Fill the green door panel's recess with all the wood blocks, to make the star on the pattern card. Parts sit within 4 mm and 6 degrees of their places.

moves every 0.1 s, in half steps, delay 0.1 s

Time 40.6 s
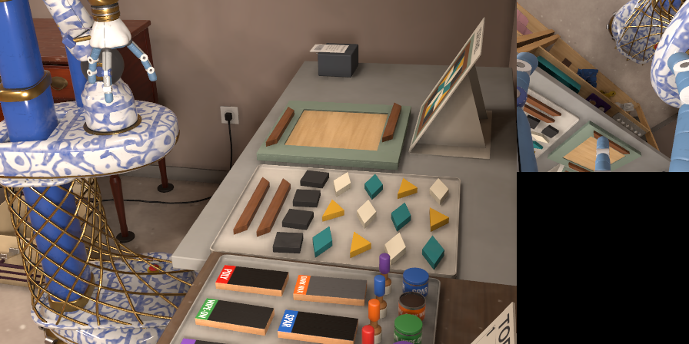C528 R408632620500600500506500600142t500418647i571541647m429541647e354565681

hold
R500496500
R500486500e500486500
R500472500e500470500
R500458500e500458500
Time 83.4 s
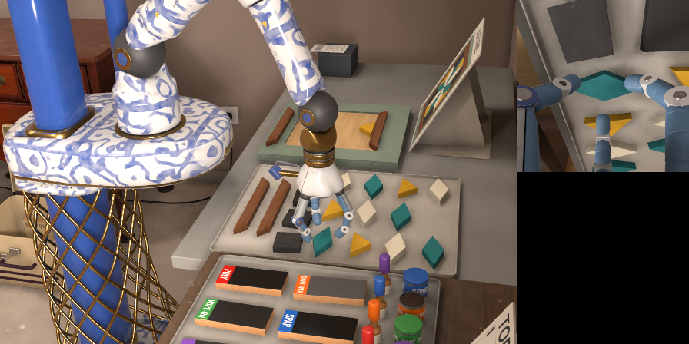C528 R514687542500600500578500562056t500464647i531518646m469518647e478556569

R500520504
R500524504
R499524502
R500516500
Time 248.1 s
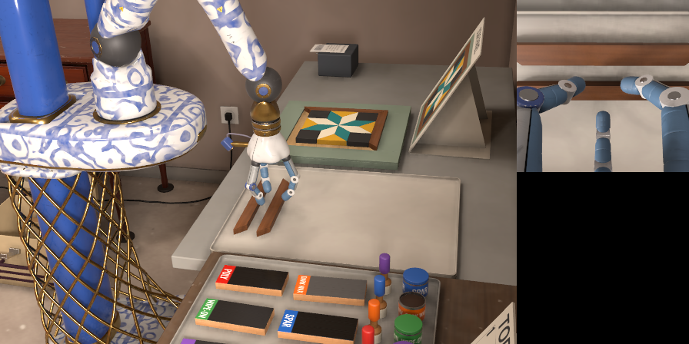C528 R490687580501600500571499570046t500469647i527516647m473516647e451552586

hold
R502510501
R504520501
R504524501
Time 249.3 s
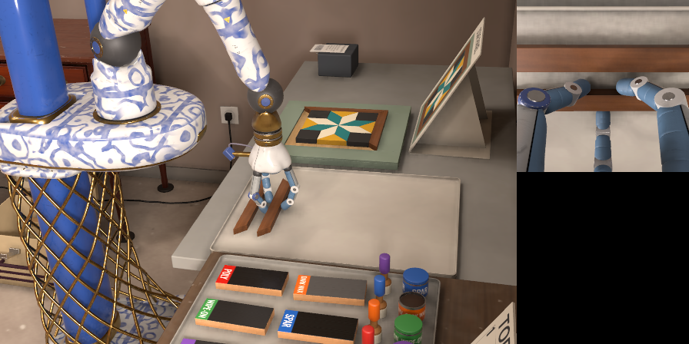C528 R491693580501600500571500570034t500476647i522513647m478513647e455556585

Rt500504498i495497498m506496497
Ri496498498
R500496500t500504498i495498498m507495497
R500482500t500504499i496500499
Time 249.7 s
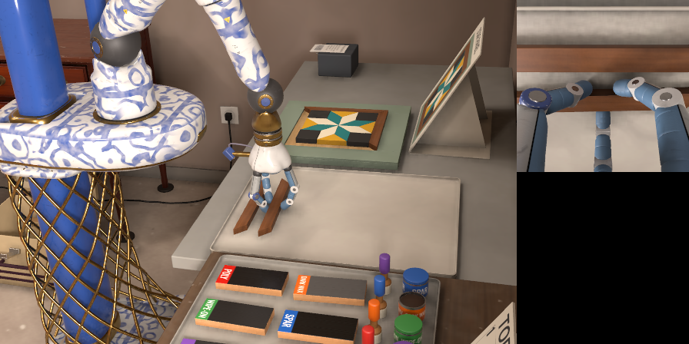C528 R491693580501600500571500570030t500478646i520510646m479512647e455556585

R499466502i496500499
R501462513
R504464529i496501499
R510466553
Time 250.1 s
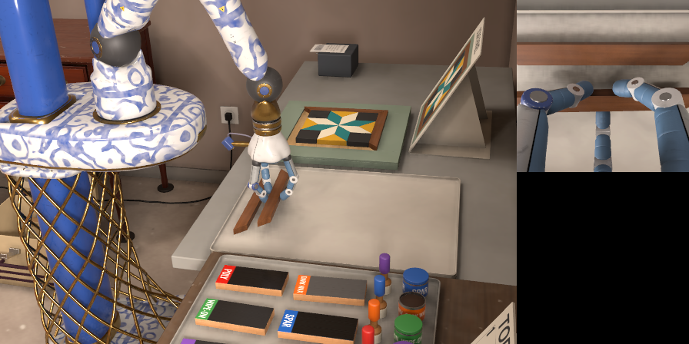C528 R491686582501600500571500570029t500479646i519510646m479512647e452552587

R511466574
R512472599
R516480613
R518488622
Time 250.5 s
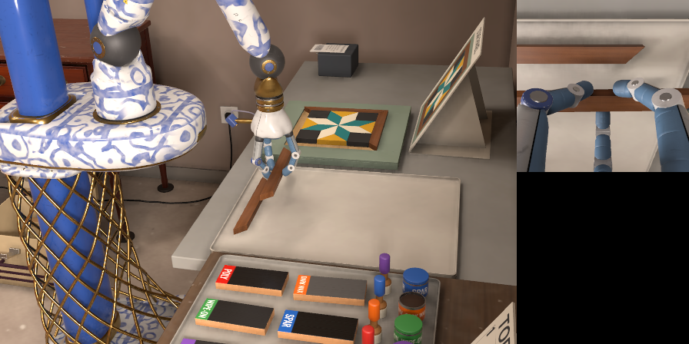C528 R493680599501600500571500570029t500479646i519510646m479512647e452546597

R518496622e525496558
R515500619e526502557
R515500619e527504564
R517498621
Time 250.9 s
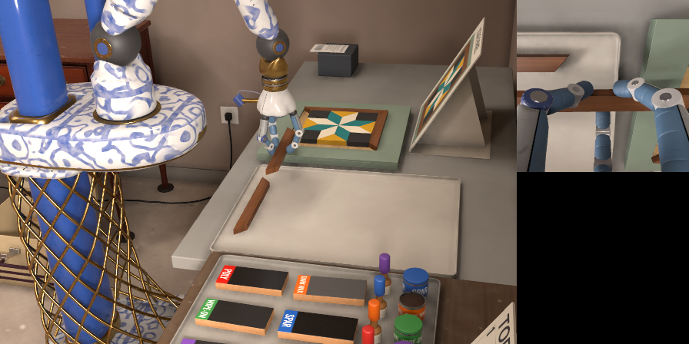C528 R496679625500600499571500570029t500479646i519510646m479512647e458545611

R517500621t500502499i496502499
R517500620
R517500620
R517506620
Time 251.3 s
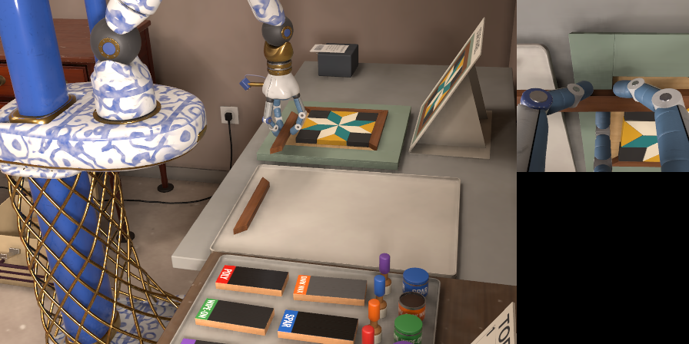C528 R499679651500600499571500570029t500479646i519511646m479512647e463546626

R516514617
R515518604503502499500
R511518585
R509514557
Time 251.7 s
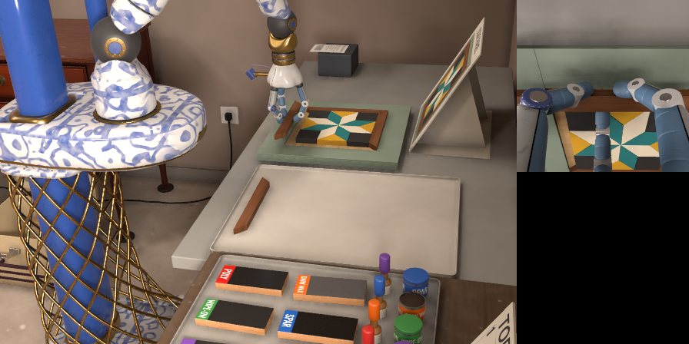C528 R502682674500600500572500569029t500479646i519511646m479512647e468552640

R506508534
R501504513
R500500504
hold
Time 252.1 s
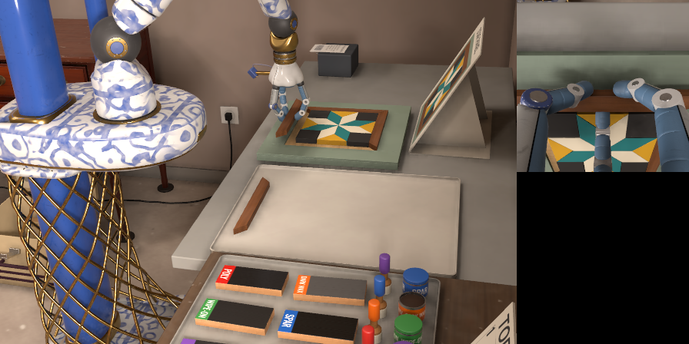C528 R503684681500600500572500569029t500479646i519511646m479512647e469555646

hold
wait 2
R499506497
R497514497
R499518497
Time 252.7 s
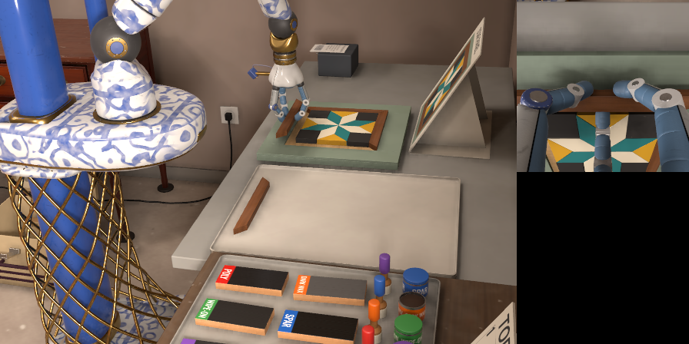C528 R503685680500600500572500569029t500479646i519511646m479512647e470555646

R500516500
R500512500
R500506500t500501500i498501500m506497498
R500502500i499500500m502499499
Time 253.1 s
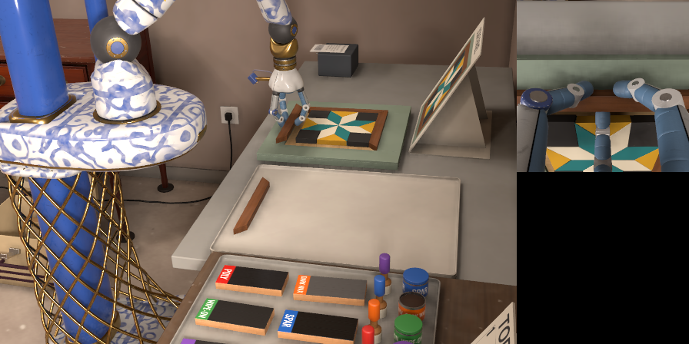C528 R503688680500600500572500569029t500479646i519511646m478512647e471557647

Rt500499500i501500500m499500500
Rt500499500i501501500m499500500
Rt500498500i502502500m499501500
Rt500497500i502502500m498501500
Rt500497500i502502500m498501500
Rt500497500
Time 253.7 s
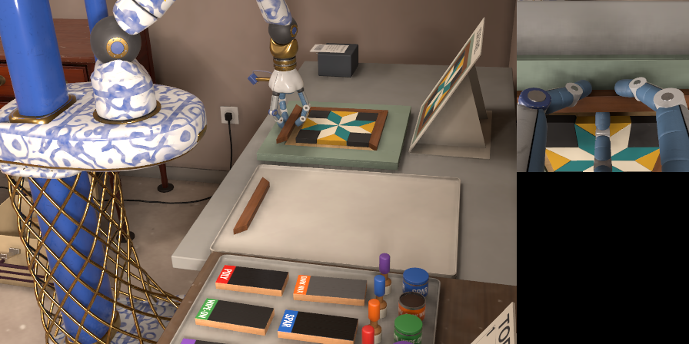C528 R503688680500600500572500569034t500477646i521512646m476514647e471558647

Rt500497500i502501500
R501496498497500490500t500492500i507504500m495503499
R501494498494500483500t500490500i509505500m493504499
R499492502493498478500i507504501
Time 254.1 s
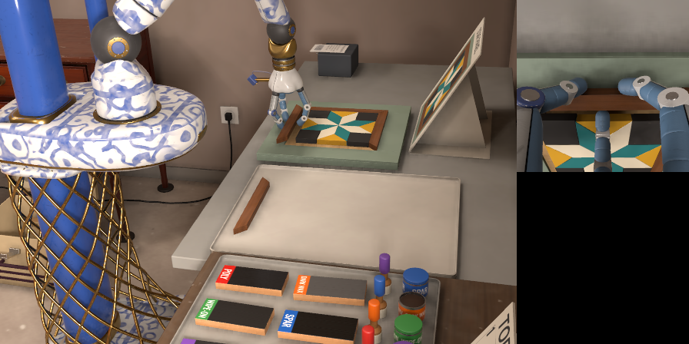C528 R503688680505600499572497569045t500470646i526515646m473515647e470557648

R504494500494498481500m497502500
R510496497496500488500
R515498495i501500500
R519498494
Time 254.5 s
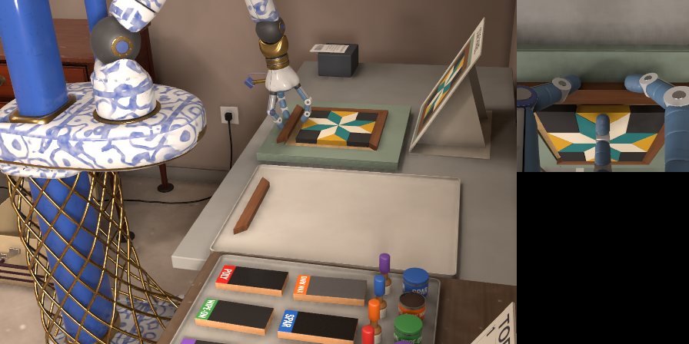C528 R505687680516599496571492570056t500464646i531518647m469518646e464554657

R519500494
R517500496
R515500495
R510500495
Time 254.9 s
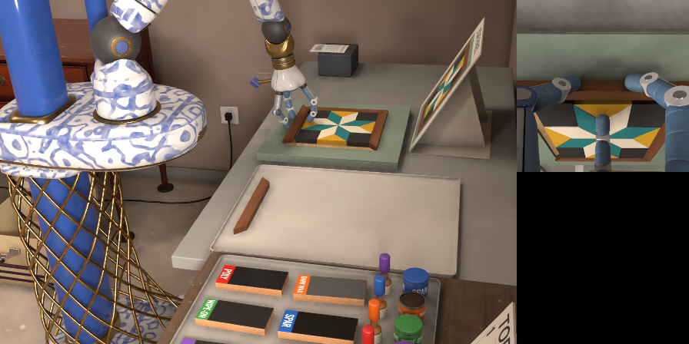C528 R509687679516599496571492570057t500464646i531518647m469518646e465555655

R507500498
R502502501500500496500
R497502501497500490500
R496500500500500496500
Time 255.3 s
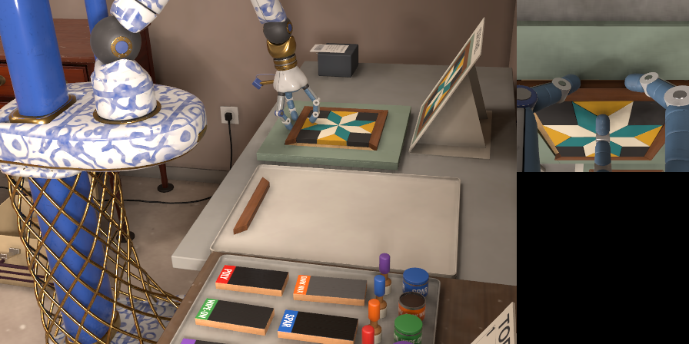C528 R510687678518598495571491570057t500464646i532518647m469518646e466555656

R494498500501500503500
R498498499
hold
hold
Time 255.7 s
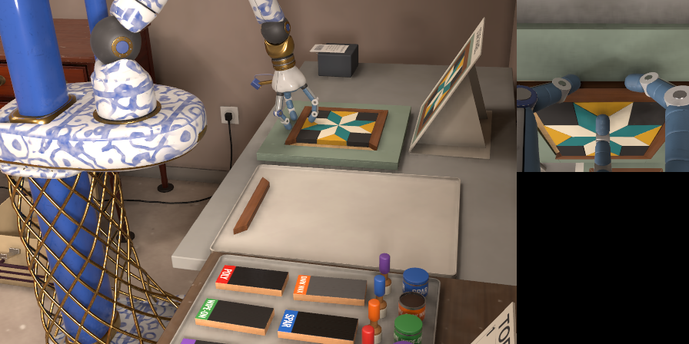C528 R509687679518598496571490570057t500464646i532518647m469518646e465555657

hold
R498490499
R499478497t500502500i497499500m502499500
R496472488t500504500i495498500m504498500
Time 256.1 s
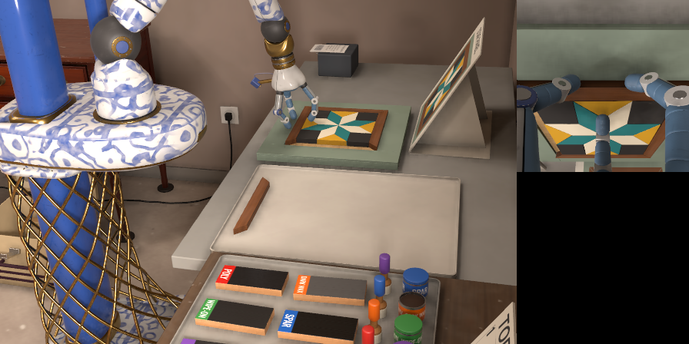C528 R509686679518598495571491570057t500464646i531518647m469518646e464554656

R491470473501500503500
R483474449t500500501i499499499m501500500
R476480427500500504500t500504499i494497498m505497499
R469488407500500506500t500502500i499499500m501499500
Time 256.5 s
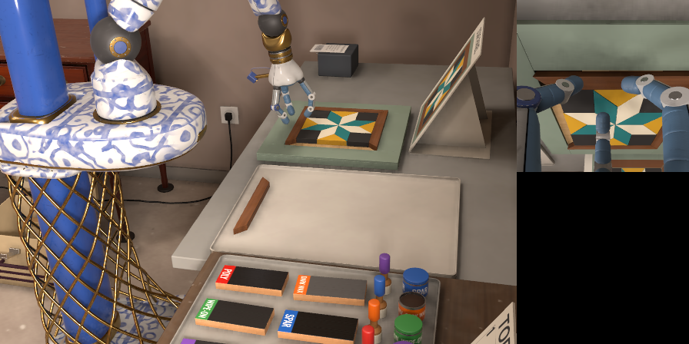C528 R506680671517599496571491570049t500467647i527516646m472516646e462549650

R465496393502500507500i498499500m502498500
R462500385502500507500t500504499i496497499m504497499
R462500383502500507500t500500501i501501501m500500501
R462500385502500507500
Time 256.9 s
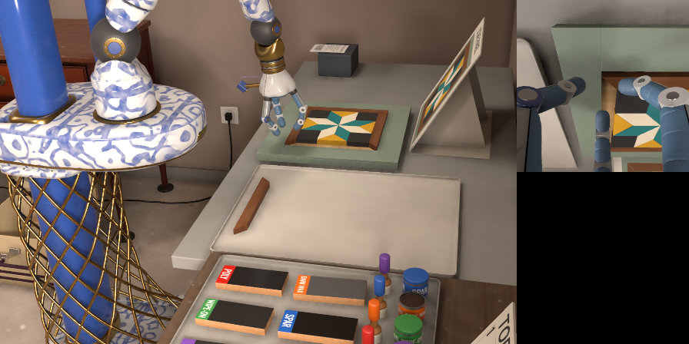C528 R499679648512599497571493570040t500471646i523513645m476514646e459544636

R462500385502500507500t500498501
R462500385500500506500
R462500385500500506500i501500500
R462502385500500506500
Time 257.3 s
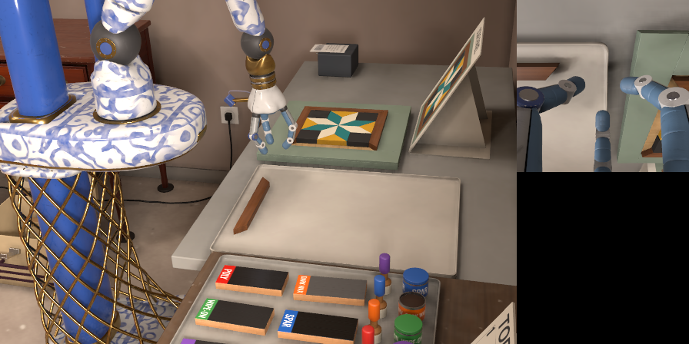C528 R491679624508600499571495570045t500469647i526515647m474515647e456541619

R462506383502500507500
R462518385502500507500
R463530388500500506500
R468530403500500506500
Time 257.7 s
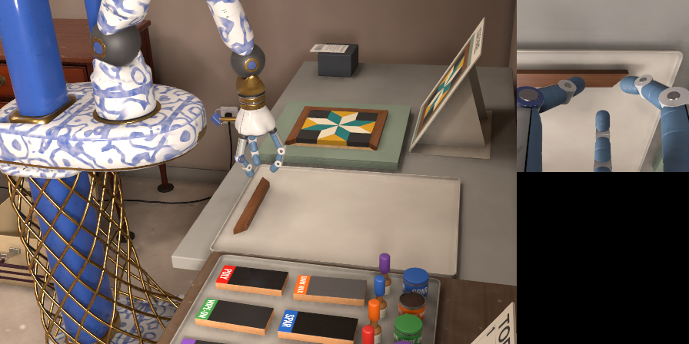C528 R484682599504600500571497570045t500469647i527515647m474515647e450543600

R473524419
R481514444499500504500
R489508466
R495502485
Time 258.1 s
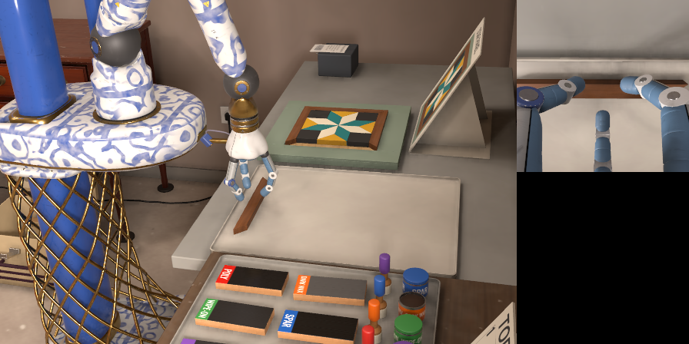C528 R479686584500600500571499571045t500469647i527515647m474515647e447548588

R498500495
hold
hold
R501510503500502500500
R503522503
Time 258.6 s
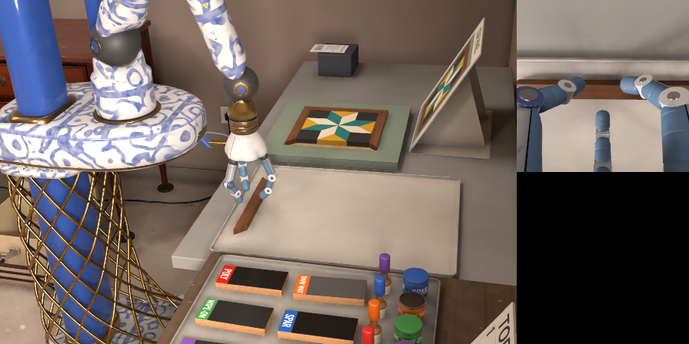C528 R478687583500600500571500571045t500469647i527515647m474515647e447548587

R503526503
R500524500
R500516500
R500508500t500504500i497498500m503498500
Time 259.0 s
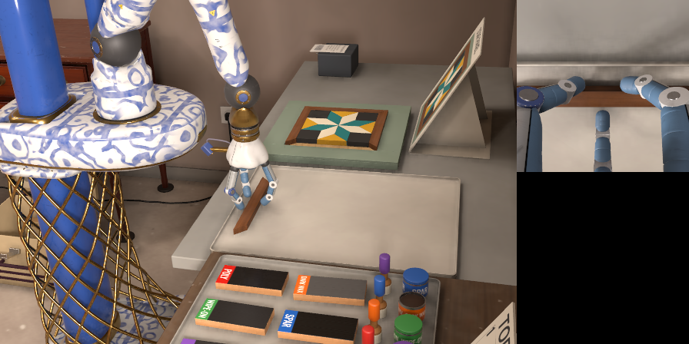C528 R479692583500600500571500570045t500469647i527515647m474515647e452552587

Rt500506500i495497500m505497500
Rt500506500m505497500
R500500500t500506500i495497500m505497500
Rt500502499i498499499m503499499
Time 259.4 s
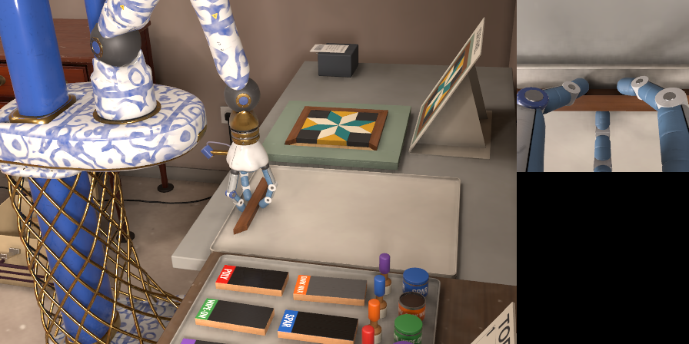C528 R478693583500600500571500570036t500474647i523513647m478513647e453552587

Rt500504498i494497497m507496497
R500498500
R500482500t500505498m507496497
R501466503t500504499i496500499
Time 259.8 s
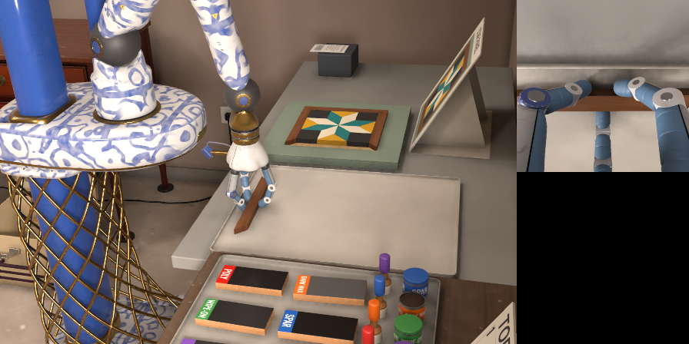C528 R479693583500600500571500570031t500477646i520510645m479512647e453552587

R507462509500492500500e468478501
R518464520500482500500
R535466537500470500500m506495497
R550468555502456501500
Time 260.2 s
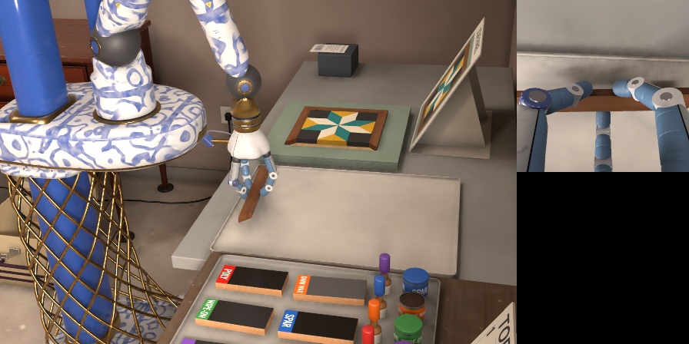C528 R480685586500600500567500574030t500478646i520510645m479512647e447548588

R564472573502440501500i495501499
R572480582500432500500
R580488590500428500500
R580496590500428500500i497501500
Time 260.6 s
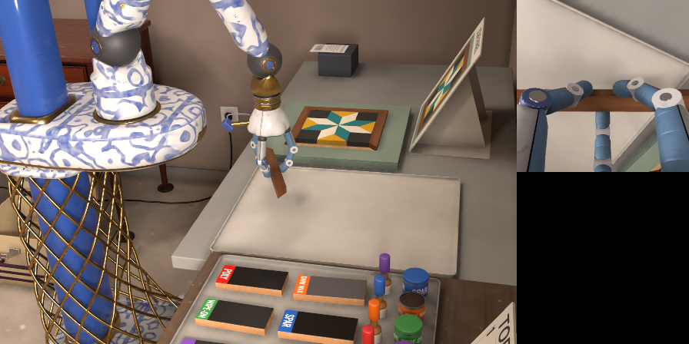C528 R493679600500600500532500595030t500478646i519510645m479512647e450547592

R578500589503428499500i497498499m507496498
R576502588503428499500
R578506589501428498500
R577512586501430498500
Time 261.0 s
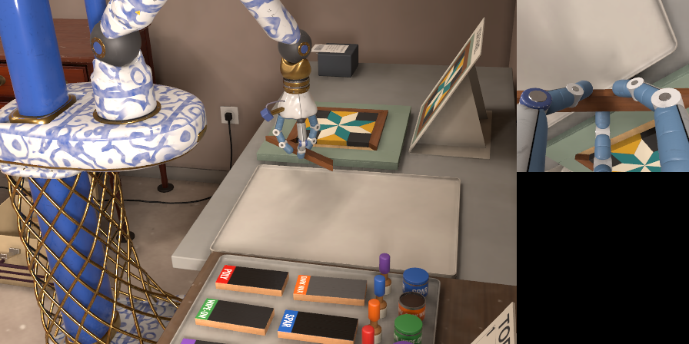C528 R509679620499600501479499598029t500478646i519509646m479512647e462555595

R566518576500438500500i496501499m507496497
R554520561500450500500
R538516542501466498500
R523508525501478498500
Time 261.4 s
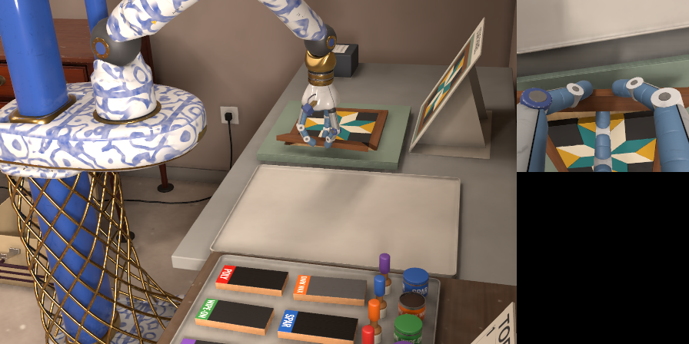C528 R523683636499600500438499578029t500479646i519509645m479512647e474566599

R509502510
R503500503501498498500
hold
hold
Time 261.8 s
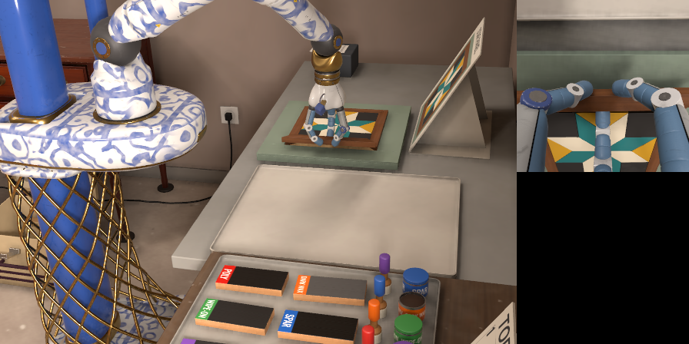C528 R526684639499600500430499572029t500479646i519509645m479512647e476569601

R499506497501504498500i495502499m506495497
R499514497
R500516500500504500500
R500514500i497499499m508496497
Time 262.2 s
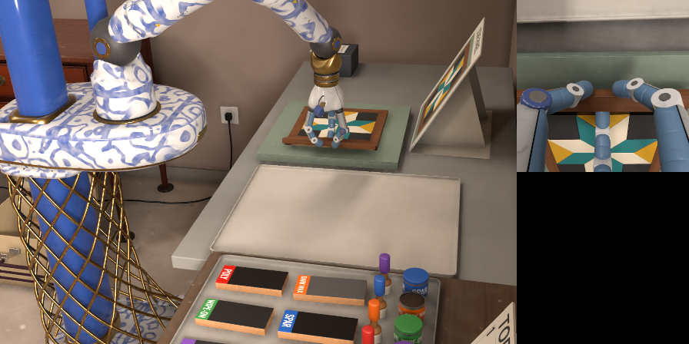C528 R526685639500600501432500573029t500479646i518510645m478512647e476569601

R500512500
R501508498
Rt500500499i499501500m505498498
Rt500496500i503503500m501500499
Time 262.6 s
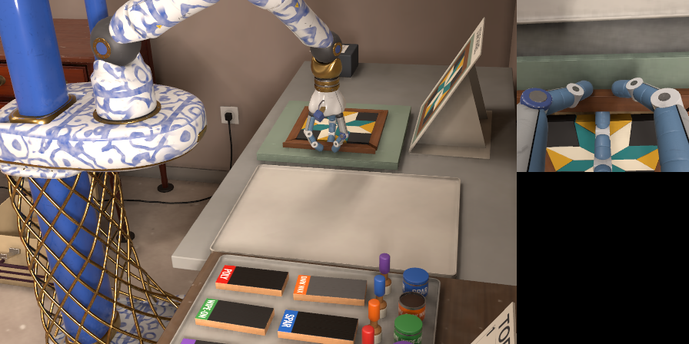C528 R526688639500600501433500574029t500479646i518509645m478512647e477571601

Rt500494501i505504501m498501500
Rt500494501i505504501m498501500
Ri504504501m498501500
Rt500497501m497502500
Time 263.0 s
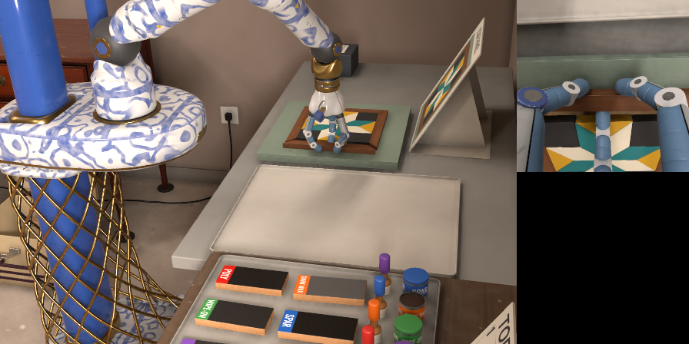C528 R526688639500600501433500574037t500473646i523512646m477513647e477571601

R499496502510498497500t500493500i507504500m493504500e492504476
R499492502519496494500t500492500i507504500m492504500
R500494500522496493500m494503500
R501496503519496494500
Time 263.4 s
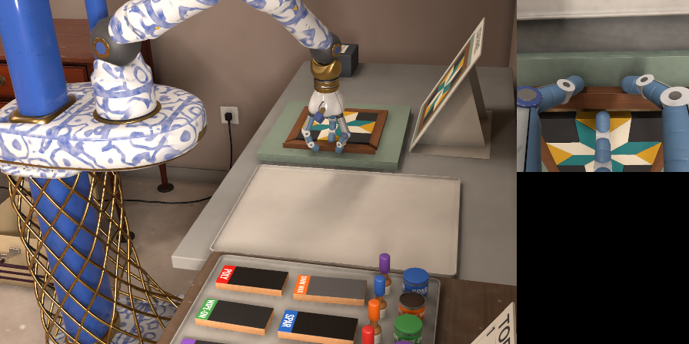C528 R526687640502600507432496573051t500466647i529517647m471517647e476572597

R502498511512498496500
R503500516
R506500519
R506500517
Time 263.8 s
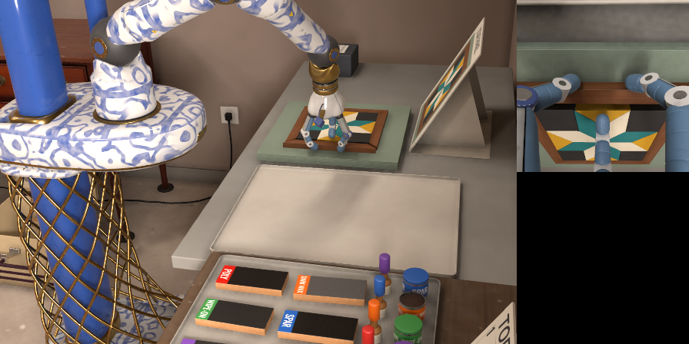C528 R527687642505599516430491571057t500463647i531518647m468518647e474573592

R504498517
R504498517
R504500512
hold
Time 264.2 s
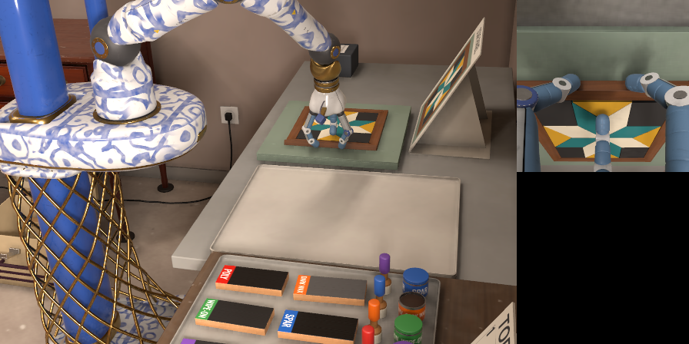C528 R528687645505599516430491571057t500464647i531518647m468518647e476573595

R500502500504500500500
R500502500510500497500
R499500497505500498500
R498498495497500501500
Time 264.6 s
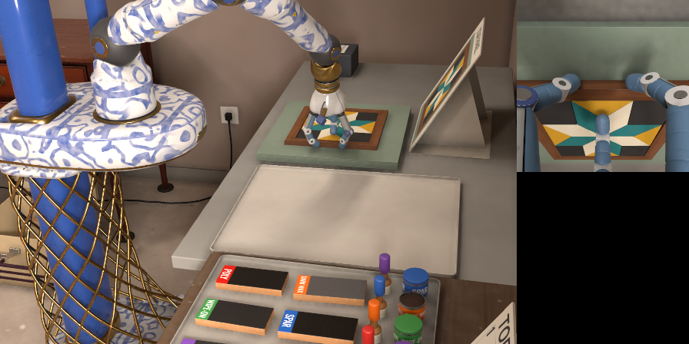C528 R528687646505598519430490571057t500463647i532518647m468518647e476574593

hold
hold
R500490500t500498500i502501500m498502500
R498478499t500492500i507504500m493504500
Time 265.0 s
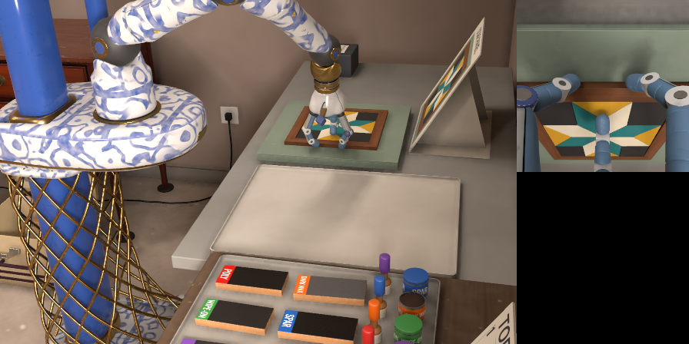C528 R528687645505598518430490571057t500463647i532518647m468518647e475574594

R496458499496500500500t500489500i510506500m490506500
R493442497493500502500
R484428498490500503500
R474420495488500504500
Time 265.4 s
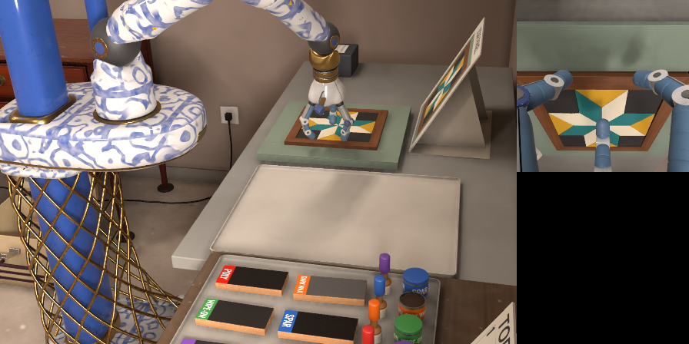C528 R527679645505599516430492571077t500454647i540523647m460523647e472568594

R464418493485500505500
R458424493485500505500e457446512
R458438493488500504500e460454509
R461452490490500505500e464462510
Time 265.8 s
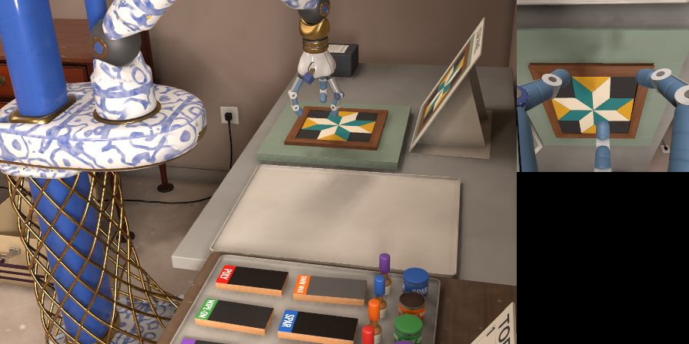C528 R520662643502600506431497572080t500452647i542524647m458524647e464555598

R470468493
R482482496497500503500
R492490499
hold
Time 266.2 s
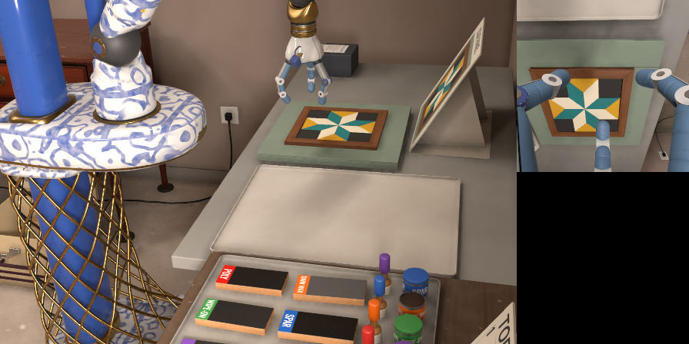C528 R514655642501600501431500572080t500452647i542524647m458524647e458549599

hold
hold
hold
hold
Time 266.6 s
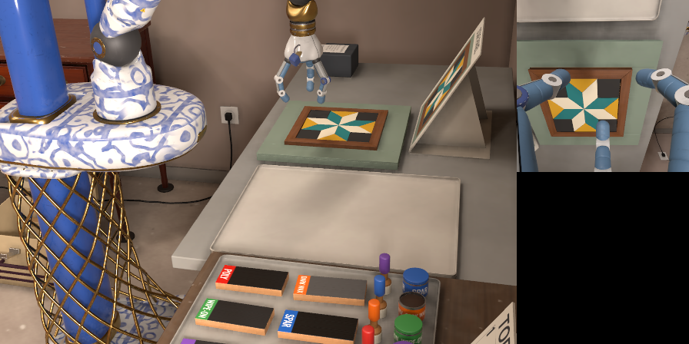C528 R513654642500600501431500572080t500452647i542524647m458524647e457549599

hold
hold
hold
hold
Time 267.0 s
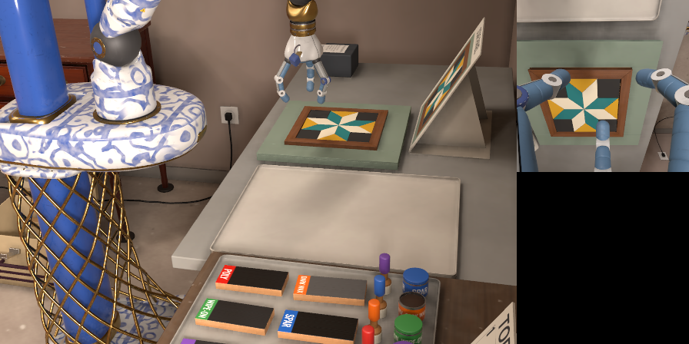C528 R513654642500600501431500572080t500452647i542524647m458524647e457549599

done
